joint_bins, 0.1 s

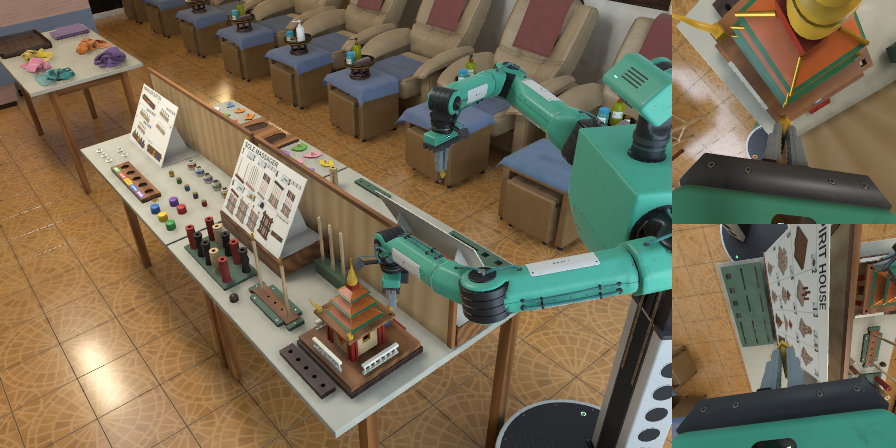R joints 111 74 -95 123 -77 99 102, 450 -365 1282, 0 0 -100, 79 61 0, 8. L joints 81 2 -100 68 86 -77 56, 630 -80 1024, 0 0 -100, -18 -98 0, 8. Torso joints 821. Base. Camera 764 1170 2166, 1 -82 -57, -100 4 -7

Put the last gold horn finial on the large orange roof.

128 128 128 128 128 128 128 1 128 128 128 128 128 128 128 1 128 128 128 128
